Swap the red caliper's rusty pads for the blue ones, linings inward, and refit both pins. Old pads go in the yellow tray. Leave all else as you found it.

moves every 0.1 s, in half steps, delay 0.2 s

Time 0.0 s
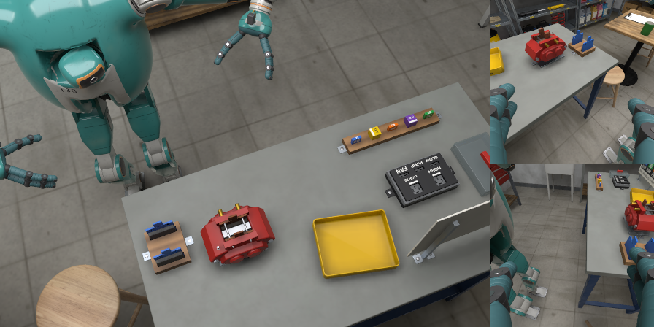C563 R361768391577553535545493411126t500425646i512574647m488574647e265771414 L487766455467555423408500539126t500575645i512426647m488426647e479784549

hold
B501501500
B502505501
B504510503
B507514505
B509519506
B510523507
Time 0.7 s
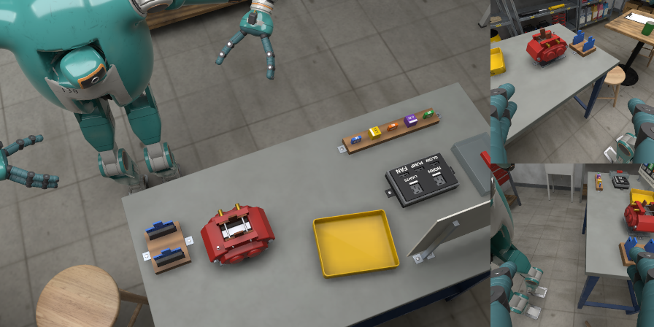C563 R364768390577553535545493411126t500425646i512574647m488574647e268771413 L489766455468555423408500539126t500575645i512426647m488426647e481784549

B512526508
B514529509
B515532510
B515535511
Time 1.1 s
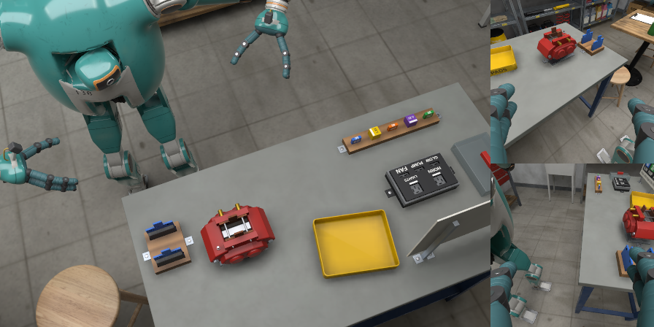C563 R376768388576553537547493412126t500425646i512574647m488574647e280771409 L500766456469555422407500537126t500575645i512426647m488426647e490784549

B516536512
B517537512
B517537511
B517537511
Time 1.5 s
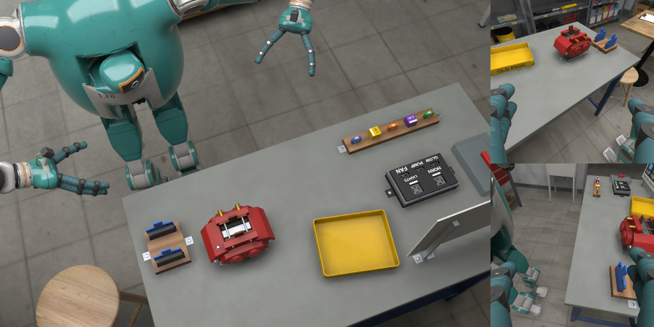C563 R396768384575553539550493414126t500425646i512574647m488574647e299771402 L517766456472555421406500533126t500575645i512426647m488426647e504784549

B516536511
B515534511
B515532510
B514529509
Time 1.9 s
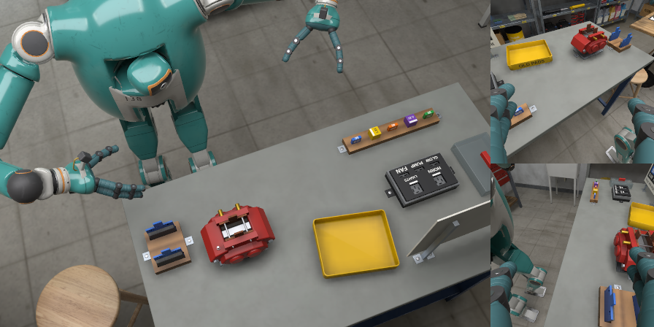C563 R417768381574553542553493416126t500425646i512574647m488574647e319771396 L536766457475555420405500530126t500575645i512426647m488426647e519784550

B512526508
B510523507
B508519506
B507514505
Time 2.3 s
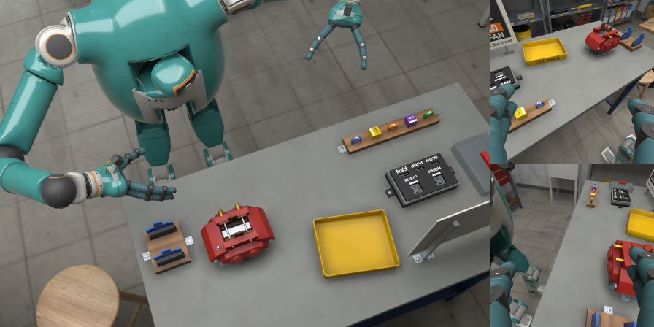C563 R435769379572553544556493417126t500425646i512574647m488574647e336771391 L551766459477555420404500528126t500575645i512426647m488426647e532784551

B505510503
B502505502
hold
hold
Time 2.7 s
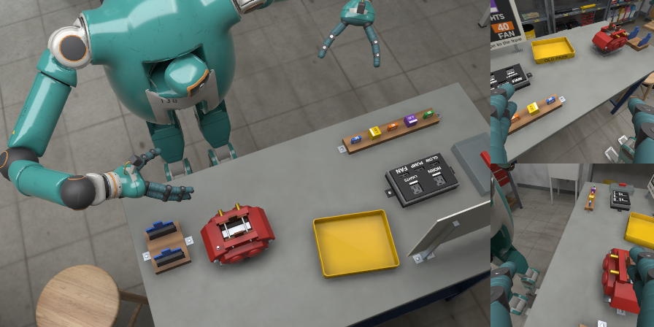C563 R444768379572553545557493418126t500425646i512574647m488574647e345771389 L559766460478555419403500526126t500575645i512426647m488426647e538784552

hold
hold
hold
hold
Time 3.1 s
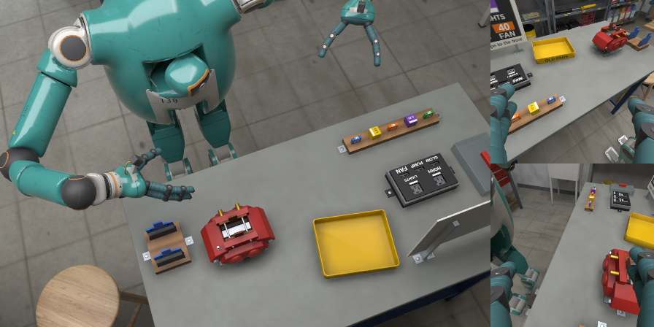C563 R443768379572553545557493418126t500425646i512574647m488574647e345771389 L559766460478555419403500526126t500575645i512426647m488426647e538784552

hold
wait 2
E492502
E468509
E436519
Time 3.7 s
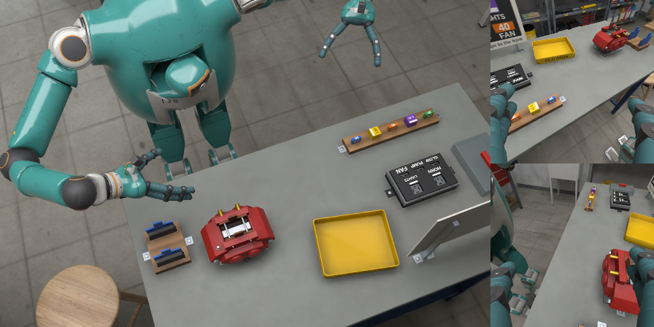C563 R444768379572553545557493418126t500425646i512574647m488574647e345771389 L559766460478555419403500526126t500575645i512426647m488426647e538784552

E406529
E389534
E390533
E410527
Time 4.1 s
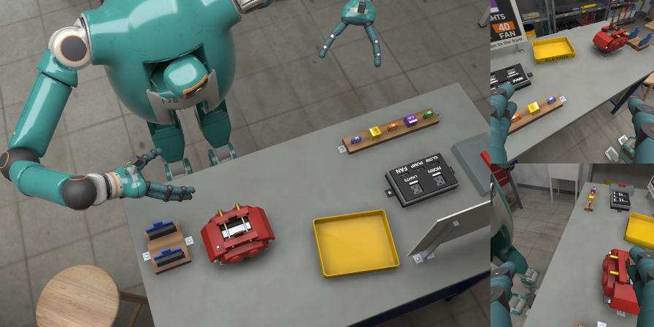C563 R444768379572553545557493418126t500425646i512574647m488574647e345771389 L559766460478555419403500526126t500575645i512426647m488426647e538784552

E444517
hold
hold
hold
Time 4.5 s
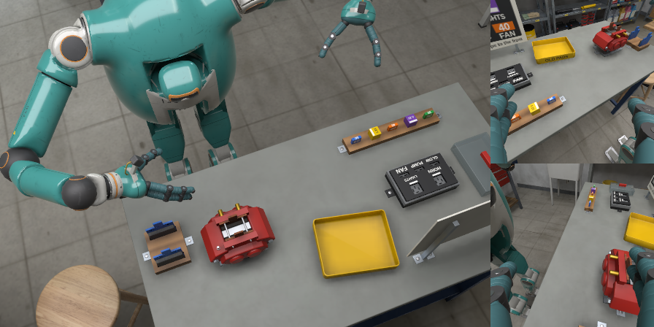C563 R444768379572553545557493418126t500425646i512574647m488574647e345771389 L559766460478555419403500526126t500575645i512426647m488426647e538784552

hold
hold
hold
L494498478505508497500t500496500i500504500m500504500
L489496455508516491500t500488500i500512500m500512500
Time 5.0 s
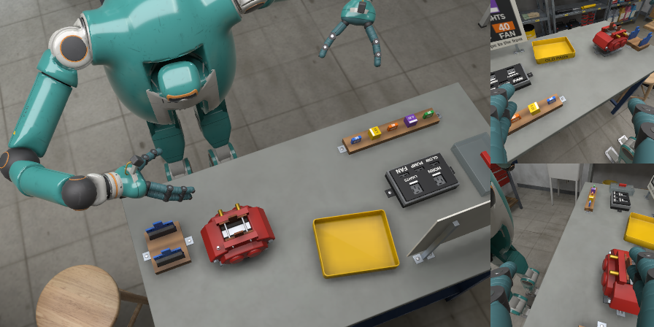C563 R444768379572553545557493418126t500425646i512574647m488574647e345771389 L559766460478555419403500526126t500575645i512426647m488426647e538784552

L486494432513524488500t500488500i500512500m500512500
L482492417515532485500t500490500i500511500m500511500
L480492408515534485500t500493500i500511500m500511500
L478492408513536486500t500495500i500511500m500511500
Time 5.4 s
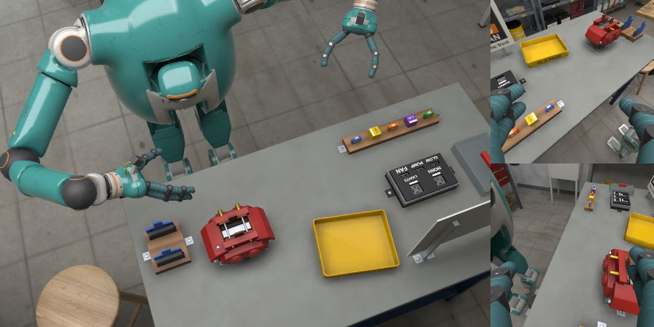C563 R444768379572553545557493418126t500425646i512574647m488574647e345771389 L556765449471562427408504540108t500563646i512438647m488438647e548779546

L476492407513538486500t500495500i500511500m500511500
L478492410513536488500t500494500i500511500m500511500e556398416
L481494425510530492500t500492500i500511500m500511500e539404430
L485496444507524493500t500491500i500511500m500511500e523412450
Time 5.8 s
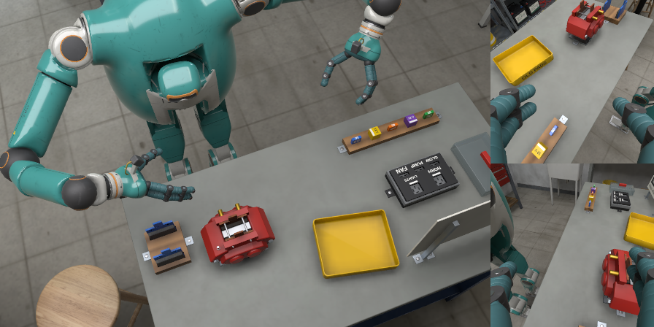C563 R444768379572553545557493418126t500425646i512574647m488574647e345771389 L551764429460573445424507565088t500556646i512451647m488451647e565761529

L485500452505522495500t500491500i500512500m500512500e514424452
Re498500498 L485492454503522496500t500491500i500512500m500512500e509434447
Re500500502 L486498458505520497500t500491500i500512500m500512500e508462440
L487498465505520497500t500492500i500513500m500513500e509504435
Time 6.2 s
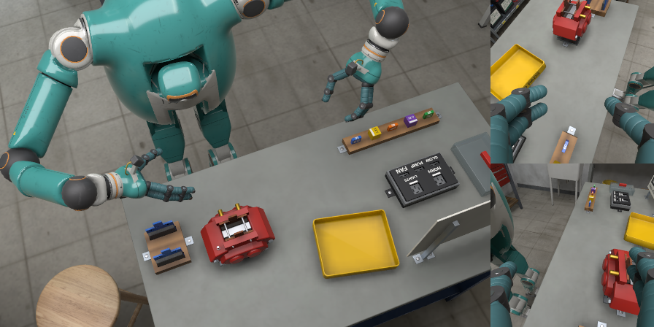C563 R444769379572553545557493418126t500425646i512574647m488574647e345771388 L547763417454578458438506578064t500546646i512465647m488465647e571741515

L485502466506520499500t500489500i500513500m500513500e510538422
L481502463506522499500t500488500i500506500m500506500e507548418
L472502456509520498500t500487499i500506499m500506499e501542406
L460500447513516499500t500486499
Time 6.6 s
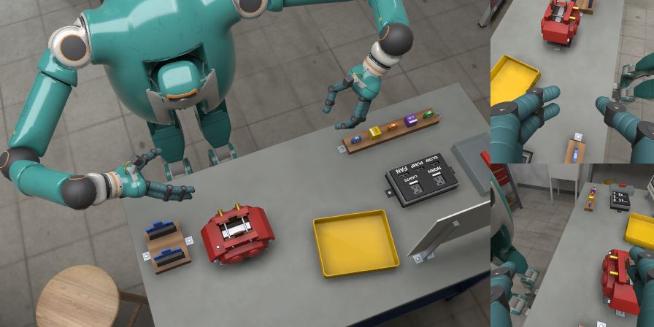C563 R444768379572553545557493418126t500425646i512574647m488574647e345771389 L544763409449580469451503587038t500534646i512479647m488479647e573740500

L452500447514498501500t500495499i500505499m500505499
L449504453516472503500t500486495i500514496m500514496
L448504463517456506500t500497500i500501500m500501500
L447506469517452506500t500487496i500507497m500507497
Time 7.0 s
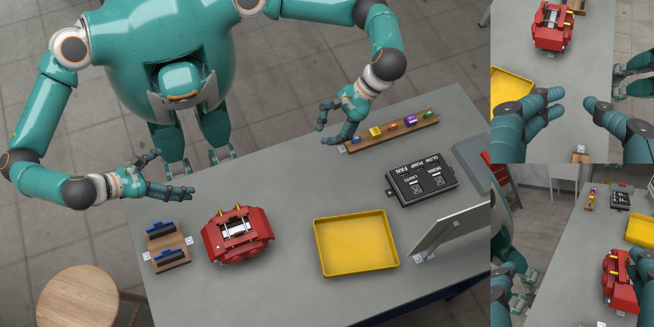C563 R444768379572553545557493418126t500425646i512574647m488574647e345771388 L535764399448583479454494589020t500521645i512485646m488485646e572746480

L446508473517450508500t500502502i500494502m500494502
L444508476514450509500
L442508482514452509500
L442508486514452509500
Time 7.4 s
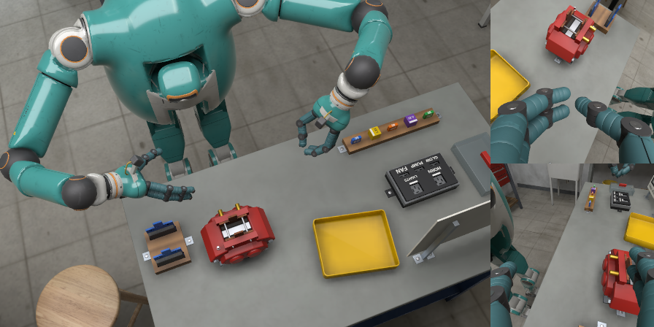C563 R444768379572553545557493418126t500425646i512574647m488574647e345771388 L524765392453584472427481565008t500513644i512488645m488488645e571746474

L441508488514450511500
L441510488514450513500
L441510488514450513500
L439510489512452513500
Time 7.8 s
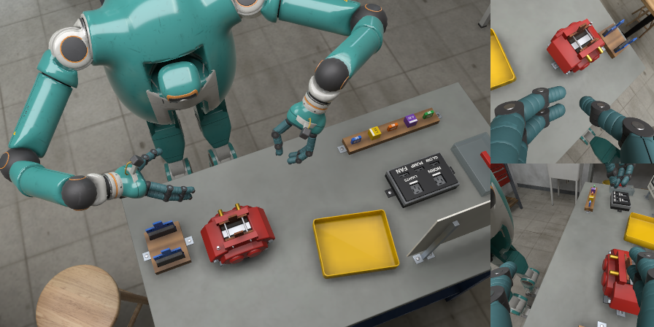C563 R444768379572553545557493418126t500425646i512574647m488574647e345771388 L511767388459584465410470532016t500517645i512485647m488485647e570745470

L441508490511452515500
L441510490511450515500
L441510490509450516500
L439510487509452516500
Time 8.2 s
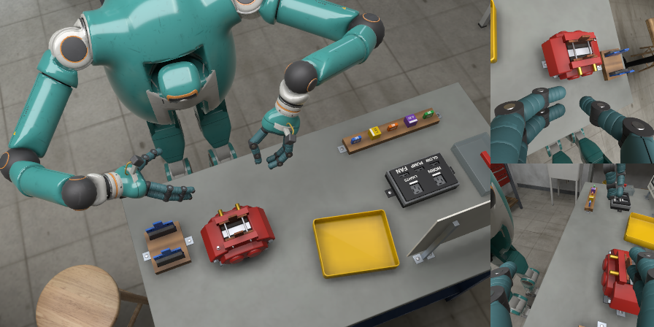C563 R444768379572553545557493418126t500425646i512574647m488574647e345771388 L498770386465584459409460495016t500517645i512484647m488484647e567746462

L439512487509452516500
L439514487507452518500
L440524484506452520500
L439538477506454520500
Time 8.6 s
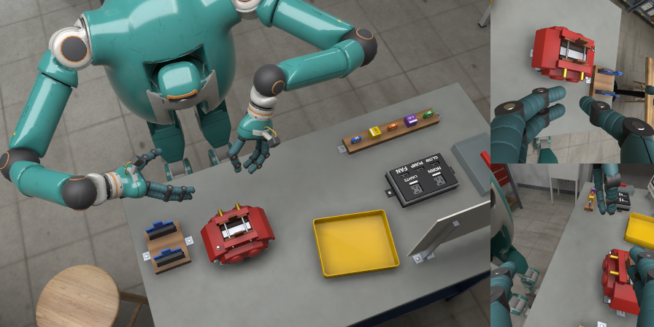C563 R444768379572553545557493418126t500425646i512574647m488574647e345771388 L485772383472584453422451460016t500517645i512484647m488484647e561747451

L447552471503464513500
L460564465502478509500
L475562470501490504500
L488546479
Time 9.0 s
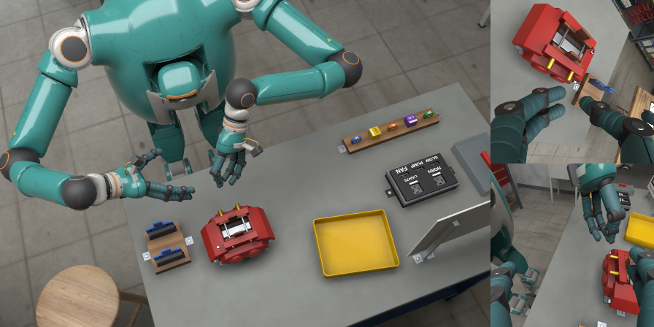C563 R444768379572553545557493418126t500425646i512574647m488574647e345771388 L473781377477582448443445438016t500517645i512484647m488484647e552754440

L497526487
L499510496
hold
hold
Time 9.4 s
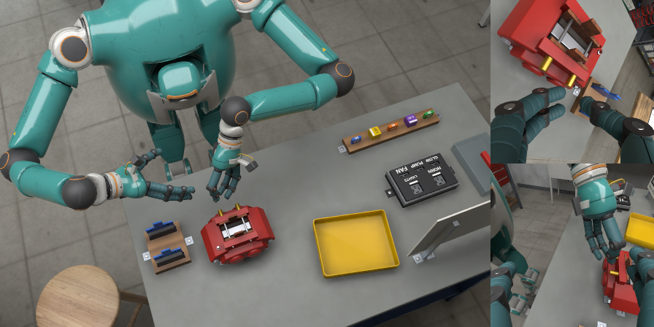C563 R444768379572553545557493418126t500425646i512574647m488574647e345771388 L470790373477582448446445436016t500517645i512484647m488484647e548760437

L500502498
L498516491
L495530485
L494536480
L494538478
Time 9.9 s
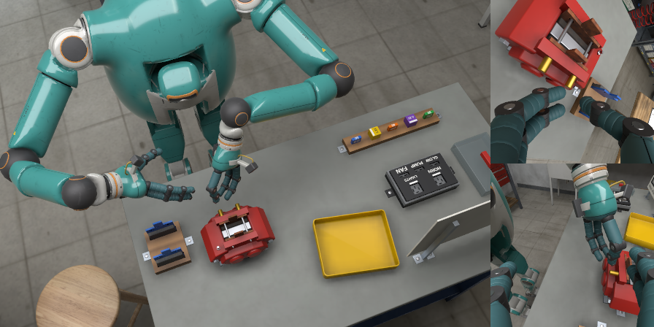C563 R444768379572553545557493418126t500425646i512574647m488574647e345771389 L470791372477582448446445437016t500517645i512484647m488484647e547761437

L493532482
L495524487500498500500
L497514493
hold
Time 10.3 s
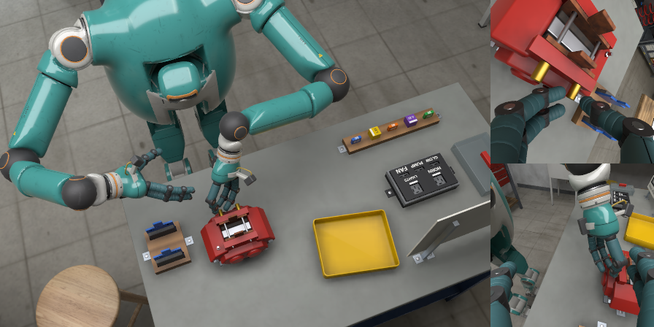C563 R444768379572553545557493418126t500425646i512574647m488574647e345772388 L469799368477582448446445437016t500517645i512484647m488484647e545765436

hold
hold
L500498498t500496500i500505500m500505500
hold
L500498498t500496500i500505500m500505500
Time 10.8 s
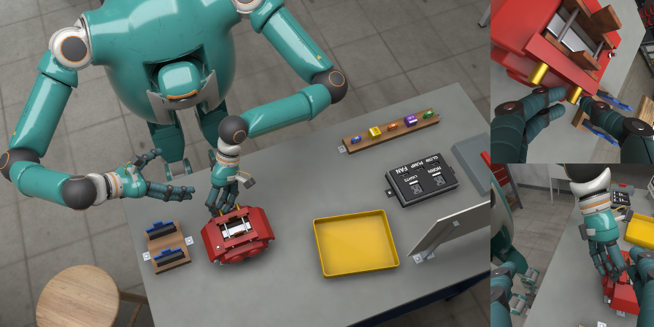C563 R444768379572553545557493418126t500425646i512574647m488574647e345771388 L468801367478582448446445436016t500517645i512484647m488484647e544766436

Lt500496500i500505500m500505500
Lt500496501i500501500m500505500
Lt500501500i500500499m500505500
Lt500494497i500507497m500504498
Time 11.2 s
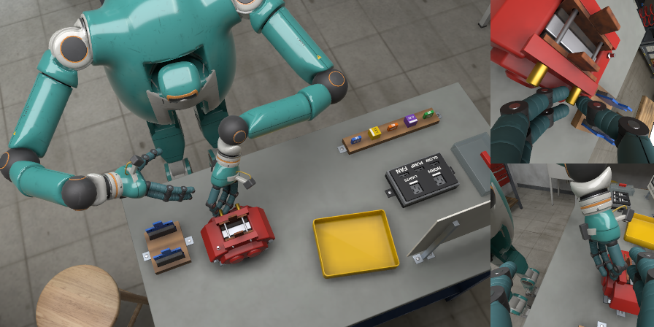C563 R444768379572553545557493418126t500425646i512574647m488574647e345772388 L468801367478582448446445436007t500513645i512489647m488490647e544766436

Lt500481490i500518492m500513493
Lt500470481i500527486m500522487
Lt500468479i500530484m500521487
L502500502i500531483m500516490
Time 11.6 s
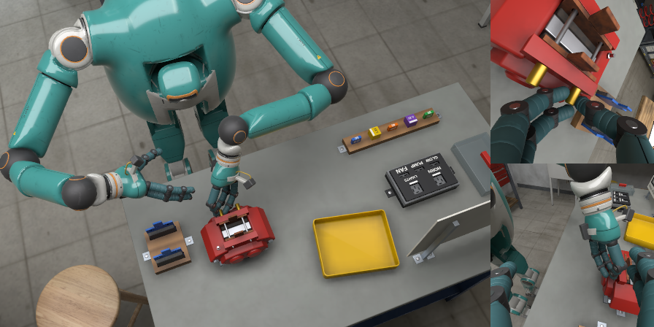C563 R444768379572553545557493418126t500425646i512574647m488574647e345772389 L468801367478582448447445436000t500510645i512489647m488497644e544766436

hold
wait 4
L496500518
L489500532
L485500544e505498507
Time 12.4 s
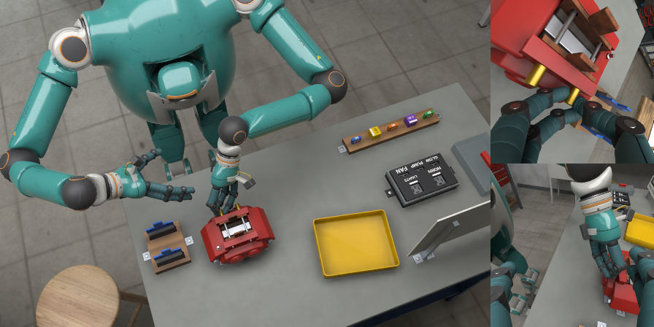C563 R444768379572553545557493418126t500425646i512574647m488574647e345772388 L468800367478582448447445436000t500508644i512489647m488505641e544766436

L482500545
L480498547
L478502547502502502500
L479500545
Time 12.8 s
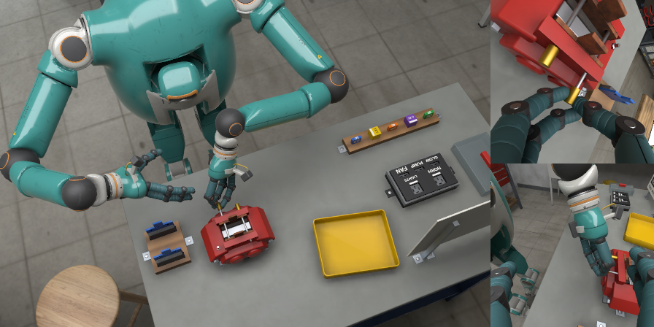C563 R444768379572553545557493418126t500425646i512574647m488574647e345771389 L467800373478582447447445436000t500508644i512489647m488505641e545766437

L481500545
L479498545
L481500541
L486500528i500532482
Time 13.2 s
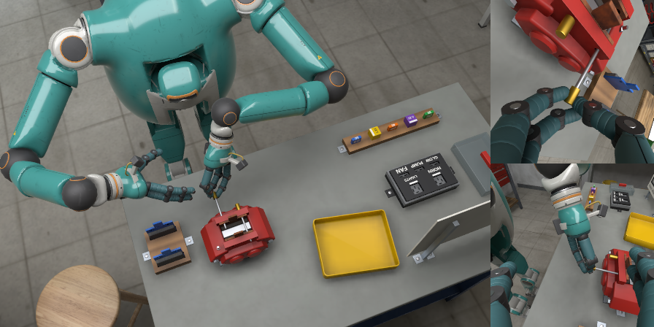C563 R444769379572553545557493418126t500425646i512574647m488574647e345771389 L464800381478582447447444436000t500508644i512489647m488505641e545768438

hold
hold
hold
Lt500484492i500517492m500507496
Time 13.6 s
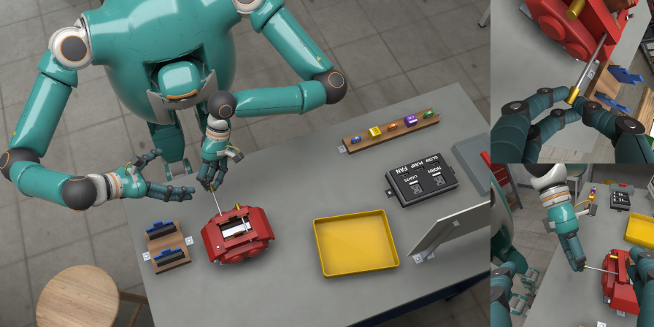C563 R444768379572553545557493418126t500425646i512574647m488574647e345771389 L462801385478582448447445436000t500508644i512489647m488505641e544769438

L494496509t500501500i500501500m500501500
Lt500501500i500499500m500499500
Lt500502500i500497500m500497500
Lt500502499i500497499m500496499
L502498502t500504500i500496499m500489502
L507484507m500487504
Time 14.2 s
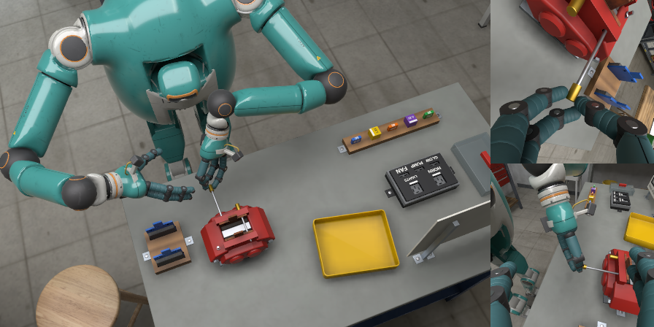C563 R444768379572553545557493418126t500425646i512574647m488574647e345771389 L461800386477582448447445436000t500511644i512487648m488503642e544769438

L518470510t500503501i500499500m500487504
L541472490t500502501m500491503
L560482465t500502501
L567492451m500497501
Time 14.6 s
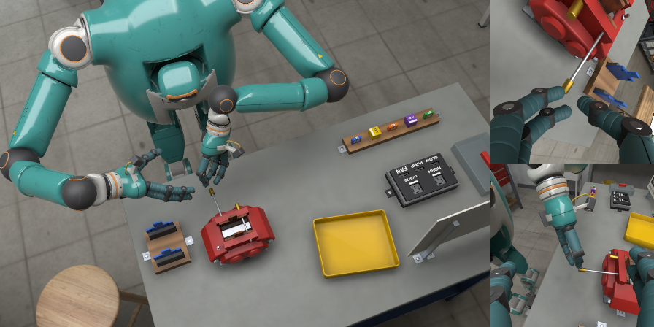C563 R444768379572553545557493418126t500425646i512574647m488574647e345771389 L463797388477582448447444436011t500515644i512483647m488490644e546767439

L566496448m500498501
L551498460
L534498472
L517500485
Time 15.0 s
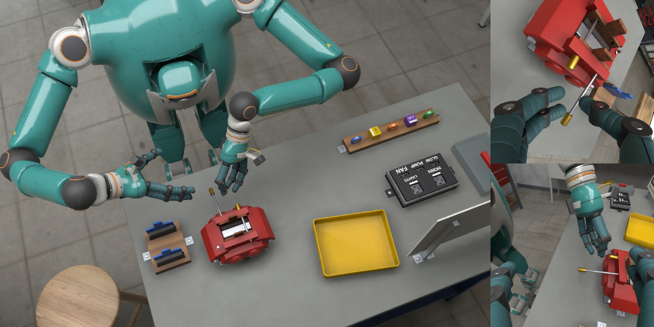C563 R444768379572553545557493418126t500425646i512574647m488574647e345771389 L477794378477582448447445436015t500516645i512484647m488485646e553763445

hold
hold
hold
L497514493
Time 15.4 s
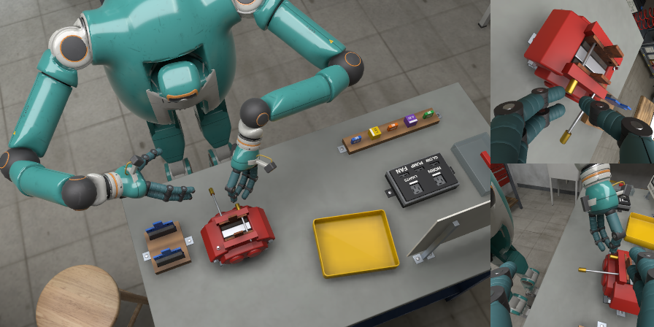C563 R444768379572553545557493418126t500425646i512574647m488574647e345771389 L481794374477582448447444436015t500516645i512484647m488485647e555762446

L493530486
L491532484502502500500
L493524486
L498514491
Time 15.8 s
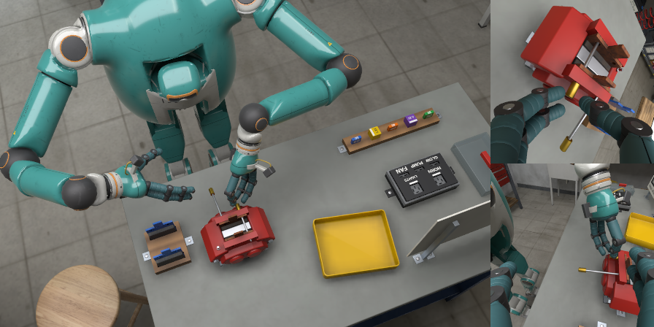C563 R444768379572553545557493418126t500425646i512574647m488574647e345771389 L480798373477582448447445436015t500516645i512484647m488485647e554763446

hold
L500500500
hold
Lt500496500i500504500m500504500
Lt500495500i500505500m500505500
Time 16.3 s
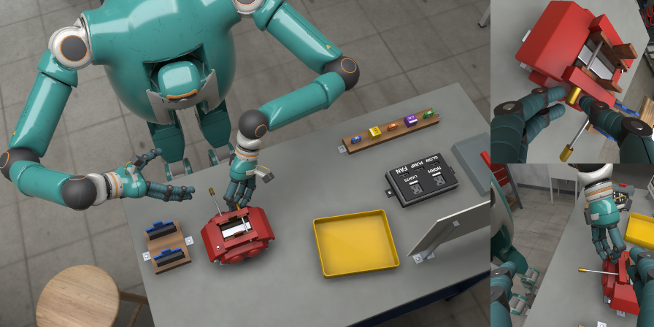C563 R444768379572553545557493418126t500425646i512574647m488574647e345771389 L480801371476583449446445436015t500516645i512484647m488485647e552765445

L500498498t500495500i500505500m500505500
Lt500495500i500505500m500505500
Lt500497500i500501500m500505500
Lt500501500m500505500
L500500500t500493497i500507497m500505498
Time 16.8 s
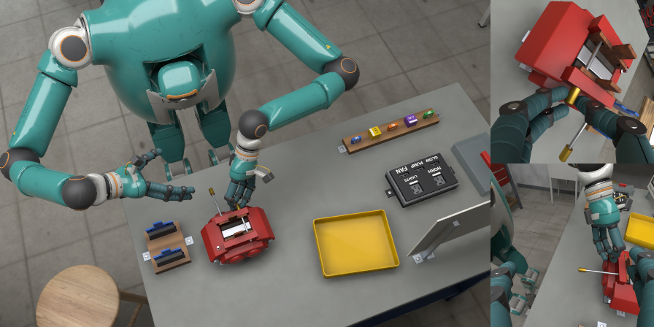C563 R444768379572553545557493418126t500425646i512574647m488574647e345771389 L480800371476583449446445436006t500511646i512487647m488490647e552765445

Lt500480489i500518492m500514493
Lt500469480i500527486m500522487
Lt500468477i500531483m500521486
Lt500469479m500517489
